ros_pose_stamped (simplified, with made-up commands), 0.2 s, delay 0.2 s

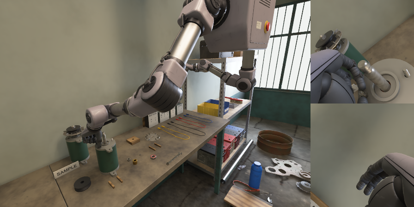R 544 -221 428, 71 29 -65, 60 24 76, 36, tips 15 22 124, 23 73 126, 5 73 125, -11 40 66, -27 38 59. L 400 551 152, 0 0 -100, -100 -6 0, 4, tips 15 -33 108, 22 -59 109, 5 -44 72, -11 -40 64, -27 -38 58. Base. Camera -305 738 556, 74 -61 -29, -65 -76 -6
right_pose: {position: {x: 0.5436, y: -0.2211, z: 0.4282}, orientation: {x: 0.507, y: 0.753, z: 0.348, w: 0.235}}
right_gripper: {position: 0.0361}
right_thumb: {thumb_x: 0.0147, thumb_y: 0.0215, thumb_z: 0.1243}
right_index: {index_x: 0.0228, index_y: 0.0727, index_z: 0.1257}
right_middle: {middle_x: 0.0050, middle_y: 0.0725, middle_z: 0.1252}
right_ring: {ring_x: -0.0113, ring_y: 0.0402, ring_z: 0.0662}
right_little: {little_x: -0.0270, little_y: 0.0376, little_z: 0.0593}
left_pose: {position: {x: 0.4003, y: 0.5505, z: 0.1519}, orientation: {x: -0.728, y: 0.685, z: 0.001, w: 0.000}}
left_gripper: {position: 0.0038}
left_thumb: {thumb_x: 0.0150, thumb_y: -0.0329, thumb_z: 0.1082}
left_index: {index_x: 0.0220, index_y: -0.0595, index_z: 0.1093}
left_middle: {middle_x: 0.0050, middle_y: -0.0438, middle_z: 0.0720}
left_ring: {ring_x: -0.0113, ring_y: -0.0401, ring_z: 0.0642}
left_little: {little_x: -0.0271, little_y: -0.0377, little_z: 0.0575}
base: {forward: 0.0000, left: 0.0000, turn_left: 0.000}

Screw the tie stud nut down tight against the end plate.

right_pose: {position: {x: 0.5436, y: -0.2210, z: 0.4281}, orientation: {x: 0.506, y: 0.753, z: 0.349, w: 0.234}}
right_gripper: {position: 0.0362}
right_thumb: {thumb_x: 0.0148, thumb_y: 0.0213, thumb_z: 0.1243}
right_index: {index_x: 0.0229, index_y: 0.0728, index_z: 0.1257}
right_ring: {ring_x: -0.0115, ring_y: 0.0402, ring_z: 0.0655}
right_little: {little_x: -0.0271, little_y: 0.0377, little_z: 0.0591}
left_pose: {position: {x: 0.3986, y: 0.5508, z: 0.1519}, orientation: {x: -0.871, y: 0.491, z: 0.004, w: 0.002}}
left_gripper: {position: 0.0000}
left_thumb: {thumb_x: 0.0160, thumb_y: -0.0374, thumb_z: 0.1082}
left_index: {index_x: 0.0220, index_y: -0.0556, index_z: 0.1093}
left_middle: {middle_x: 0.0050, middle_y: -0.0438, middle_z: 0.0744}
left_ring: {ring_x: -0.0114, ring_y: -0.0402, ring_z: 0.0653}
left_little: {little_x: -0.0273, little_y: -0.0375, little_z: 0.0587}
base: {forward: 0.0000, left: -0.0001, turn_left: 0.000}
